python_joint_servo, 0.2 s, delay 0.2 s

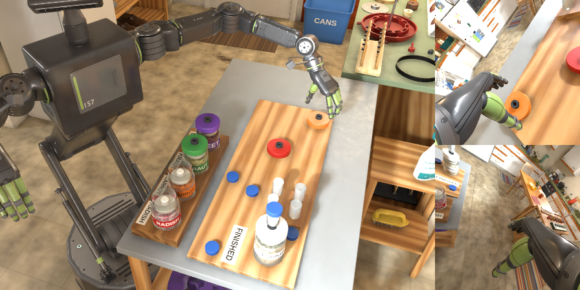R joints 53 83 -12 128 87 -97 39, 358 -350 282, 0 0 -100, 100 0 0, 96, tips 15 -12 123, 21 106 124, 4 106 125, -13 107 122, -28 104 102. L joints 95 87 -103 69 108 -48 -25, 454 627 82, 1 0 -100, -100 1 -1, 95, tips 15 8 124, 21 -102 126, 4 -102 125, -13 -103 122, -28 -100 104. Torso joints 376. Base. Camera 1112 -414 991, -56 48 -68, 65 76 0
right.servo_j([0.920, 1.450, -0.203, 2.227, 1.524, -1.699, 0.682])
right.gripper.move(0.096)
right.move_thumb(0.015, -0.012, 0.123)
right.move_index(0.021, 0.106, 0.124)
right.move_middle(0.004, 0.106, 0.125)
right.move_ring(-0.013, 0.107, 0.122)
right.move_little(-0.028, 0.104, 0.102)
left.servo_j([1.655, 1.515, -1.793, 1.205, 1.894, -0.835, -0.442])
left.gripper.move(0.095)
left.move_thumb(0.015, 0.008, 0.124)
left.move_index(0.021, -0.102, 0.126)
left.move_middle(0.004, -0.102, 0.125)
left.move_ring(-0.013, -0.103, 0.122)
left.move_little(-0.028, -0.100, 0.104)
torso.move(0.376)
base.move(0.000, 0.000, 0.000)

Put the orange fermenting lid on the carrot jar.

left.servo_j([1.638, 1.511, -1.800, 1.198, 1.910, -0.813, -0.456])
left.move_thumb(0.015, 0.009, 0.125)
left.move_index(0.021, -0.102, 0.125)
left.move_little(-0.028, -0.101, 0.104)
